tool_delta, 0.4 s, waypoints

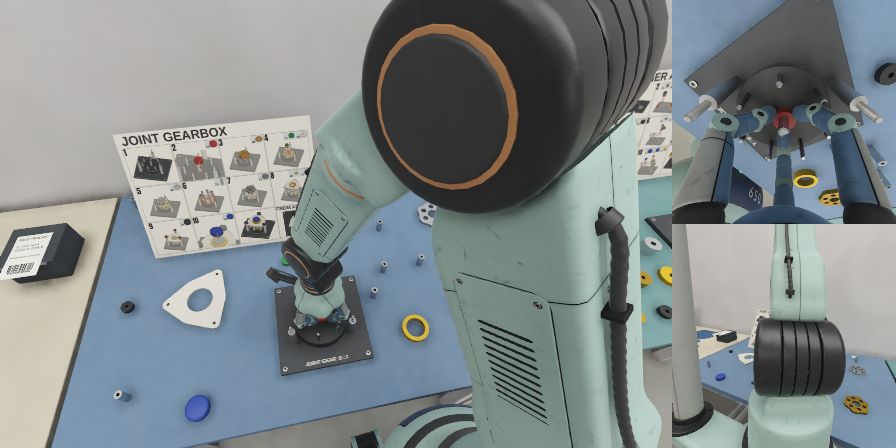R -31 649 254, 0 100 0, 76 0 65, 24, tips 0 -19 147, 18 10 147, -18 10 147. Base. Camera 700, 0 80 60, 100 0 0

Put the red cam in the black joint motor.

R500500500500500500508t500496500i504502500m496502500 B500500500
